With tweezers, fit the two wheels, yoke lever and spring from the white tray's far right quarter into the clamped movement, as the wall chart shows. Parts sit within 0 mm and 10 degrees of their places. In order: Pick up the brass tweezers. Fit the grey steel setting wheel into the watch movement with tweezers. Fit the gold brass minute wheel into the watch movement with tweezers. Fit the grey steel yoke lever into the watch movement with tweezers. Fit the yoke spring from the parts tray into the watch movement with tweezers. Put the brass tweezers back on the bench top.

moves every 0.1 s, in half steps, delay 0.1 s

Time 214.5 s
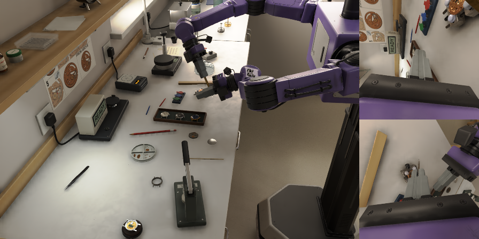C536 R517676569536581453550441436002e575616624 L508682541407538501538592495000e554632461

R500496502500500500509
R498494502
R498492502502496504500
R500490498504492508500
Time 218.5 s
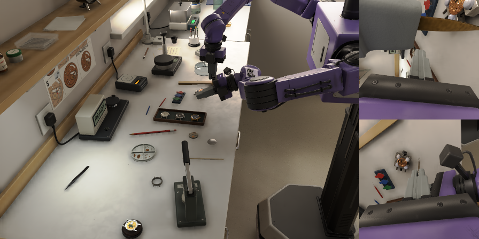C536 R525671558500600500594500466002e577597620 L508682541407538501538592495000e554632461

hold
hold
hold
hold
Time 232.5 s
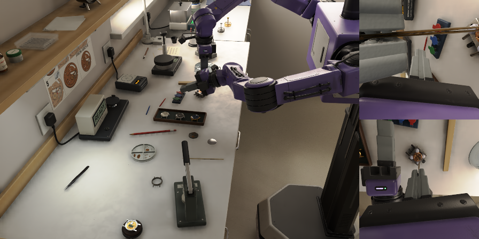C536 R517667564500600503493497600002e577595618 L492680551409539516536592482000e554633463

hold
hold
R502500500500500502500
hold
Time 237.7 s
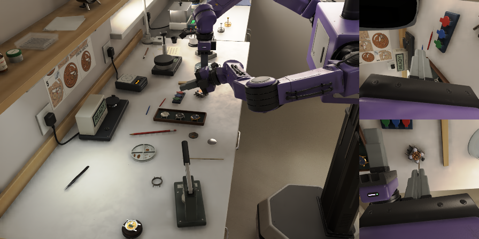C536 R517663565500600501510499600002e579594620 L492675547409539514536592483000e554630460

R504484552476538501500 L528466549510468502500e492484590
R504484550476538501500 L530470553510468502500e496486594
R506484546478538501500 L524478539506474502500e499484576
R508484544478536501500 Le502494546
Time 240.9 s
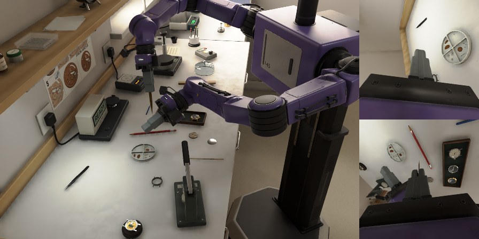C536 R465656505507593464521534592002e500601600 L463668465423538449534592518000e552627426

B517501529
R502498506 L502496506 B509501515
R502498508498500500500 L502496508
L502496508
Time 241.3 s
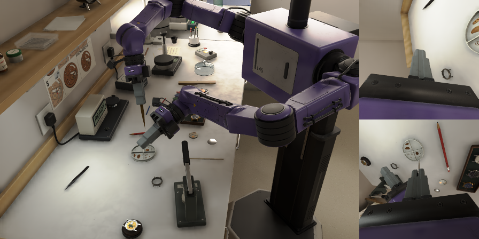C536 R460656488510593465513534593002e487602586 L462668448428538442532592521000e554627418

hold
hold
hold
hold
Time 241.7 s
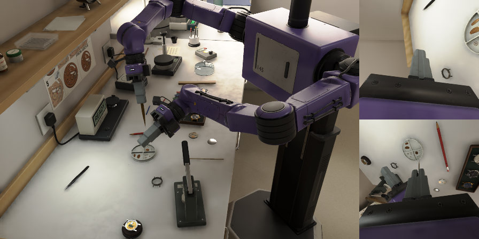C536 R460655490510593464513535593002e487602587 L462668450428538442532593520000e554627419

hold
hold
R494502498506512500500 L485502481
R488504494512524500500 L470506459
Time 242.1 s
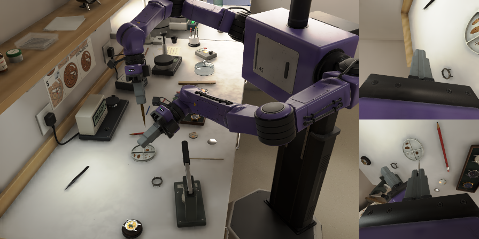C536 R461655489510593464513535593002e487602587 L462668450428538442532593521000e554627419

R482506491518536497500 L460510446
R480506489520540497500 L460514448
R478508491522542497500 L466518463
R478508491522542497500 L471522479
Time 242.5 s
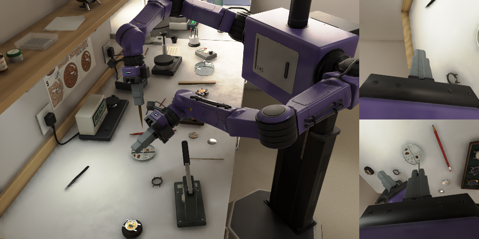C536 R458656488506595469527528592002e486600583 L457669443428538442532593521000e555629418

R476508491522542499500 L474528501
R476508491520542499500 L479536515
R474510489520542499500 L481538527
R474510489520542497500 L485538531
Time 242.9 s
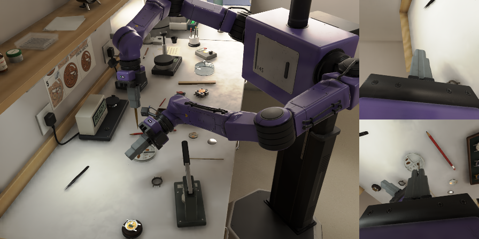C536 R454658487501598481549516585002e485597574 L452674442428538442532593521000e553633421

R472510489522544497500 L487538535
R471512487522544497500 L489536532
R475512485520540499500 L493526524
R479514483518534499500 L497516516
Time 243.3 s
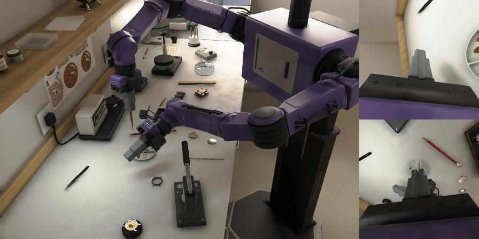C536 R450659485500600492568506573002e485596564 L450679447428538442532593520000e551636427

R489516478514526499500
R497518476510520500500
R507520472
R513522469 L500500500
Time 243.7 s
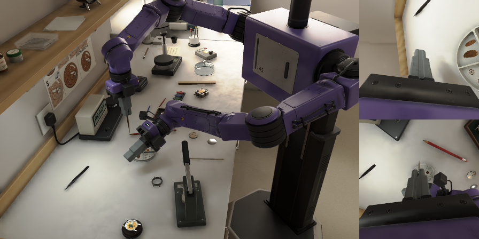C536 R448662482500600499577501564002e486596557 L450681448428538442532593521000e551636427

R517524467
R519524465
R521524465
R521524465
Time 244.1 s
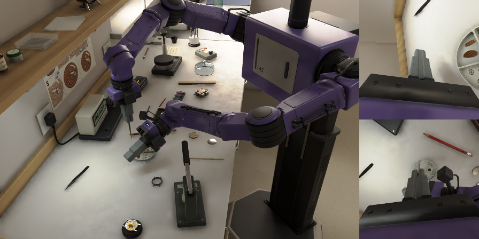C536 R450666477500600500579500561002e486598551 L450681448428538442532593521000e551636427

R515518473
R509508484
hold
hold
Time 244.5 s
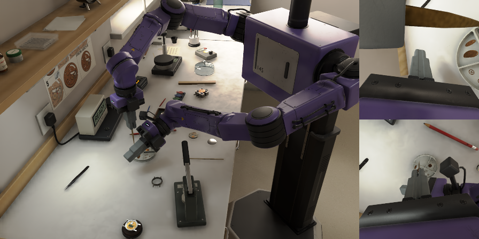C536 R452668473500600500579500562002e486599549 L450681448428538442532593521000e551636427

hold
hold
hold
R504510506496500504509
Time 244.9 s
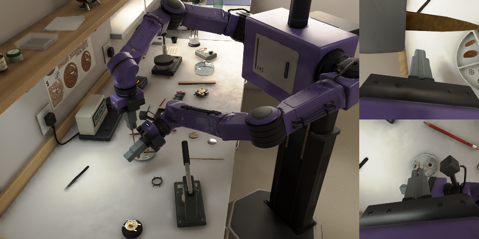C536 R453668473500600500579500562002e486599549 L450681448428538442532593521000e551636427

R506516510492500508500
R508516510
R506510506494500504509
R504504502498500502500
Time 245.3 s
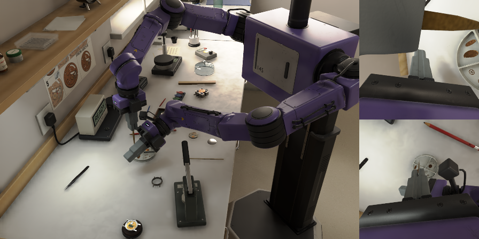C536 R453670474497600498579504561002e485600552 L450681448428538442532593521000e551636427

hold
hold
hold
hold
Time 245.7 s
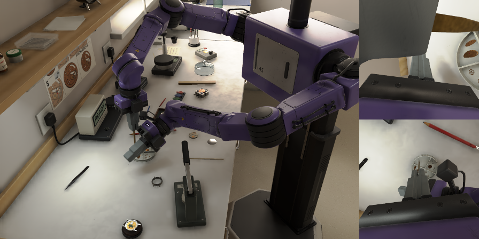C536 R454671474496600497579505561002e485600553 L450681448428538442532593521000e551636427

hold
hold
hold
hold
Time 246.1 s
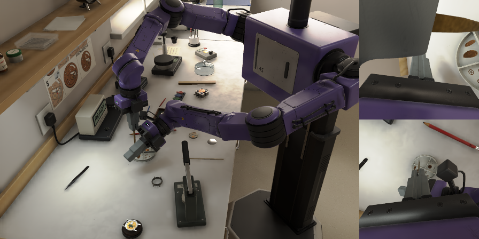C536 R454671474496600497579505561002e485600553 L450681448428538442532593521000e551636428

R500500500502500500500
hold
hold
hold
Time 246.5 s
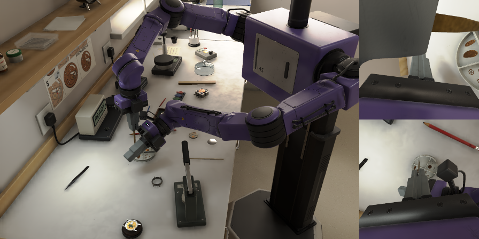C536 R454671474496600497579505561002e485600553 L450681448428538442532593521000e551636428

hold
hold
hold
hold
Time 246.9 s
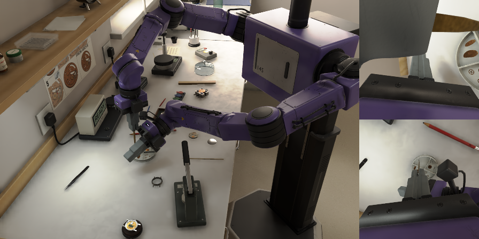C536 R454671474496600498579505561002e485600553 L450681448428538442532593521000e551636428

hold
R500500500498502500500
hold
hold
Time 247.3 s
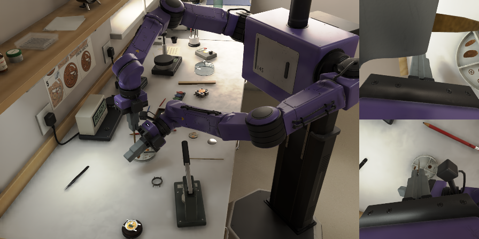C536 R454671474496600498579505561002e485600553 L450681448428538442532593521000e551636428

hold
hold
hold
hold
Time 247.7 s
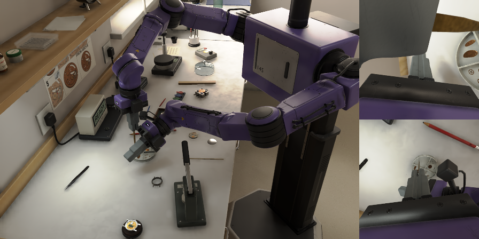C536 R454671474496600497579505561002e485600553 L450681448428538442532593521000e551636428

hold
R500500500
R500502500
hold
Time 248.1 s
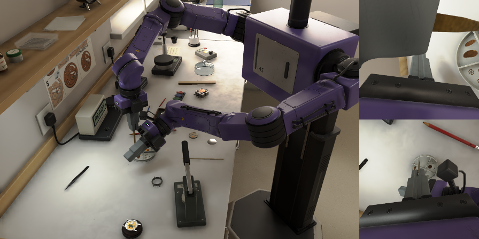C536 R454671474496600497579505561002e485600553 L450681448428538442532593521000e551636428

hold
hold
hold
hold
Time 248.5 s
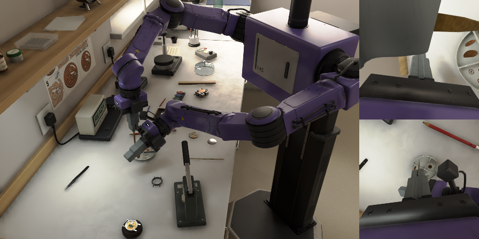C536 R454671474496600497579505561002e485600553 L450681448428538442532593521000e551636428

hold
hold
R500500500500500500490
hold
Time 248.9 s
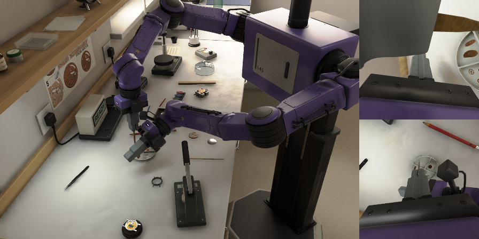C536 R454671474496600497579505561002e485600553 L450681448428538442532593521000e551636428

hold
hold
hold
hold
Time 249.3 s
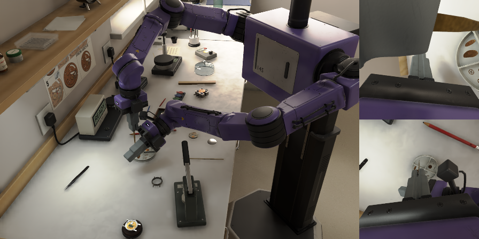C536 R454671474496600497579505561002e485600553 L450681448428538442532593521000e551636428

hold
hold
hold
hold
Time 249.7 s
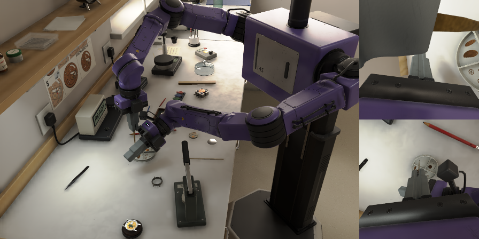C536 R454671474496600497579505561002e485600553 L450681448428538442532593521000e551636428

hold
R500500500500500500509
hold
hold
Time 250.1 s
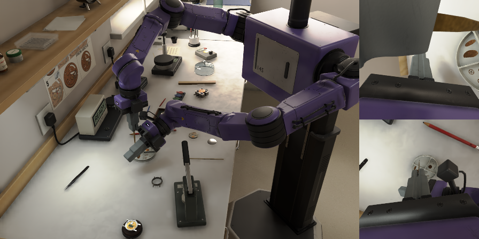C536 R454671474496600497579505561002e485600553 L450681448428538442532593521000e551636428

R500500500500500500509
hold
hold
hold
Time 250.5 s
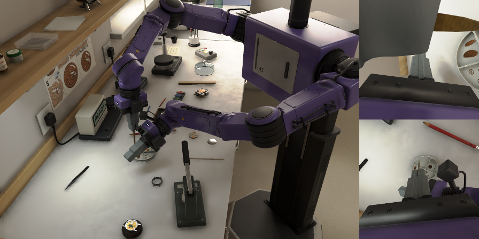C536 R454671474496600497579505561002e485600553 L450681448428538442532593521000e551636428

hold
hold
hold
R500498500
